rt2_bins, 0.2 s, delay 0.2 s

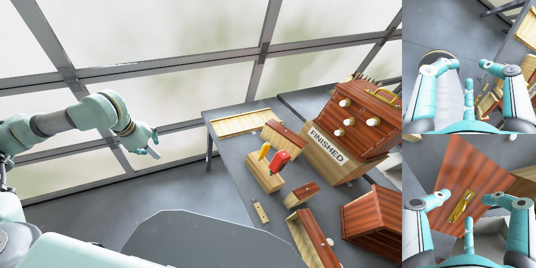R 404 -574 1024, 0 0 -100, 97 -24 0, 61, tips 0 -47 146, 29 17 136, -29 17 136. L 405 268 1050, 28 -14 -95, 95 -8 29, 43, tips 0 30 147, 26 -15 147, -26 -15 147. Base. Head 13 47. Camera 102 17 1511, 66 16 -73, 23 -97 0

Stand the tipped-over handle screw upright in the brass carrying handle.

0 128 128 127 128 128 129 204 128 134 125 126 127 128 130 127 128 128 128 128 128 128 128 178 128 128 128 128 128 128 128 128 128 128 128 128 128 128
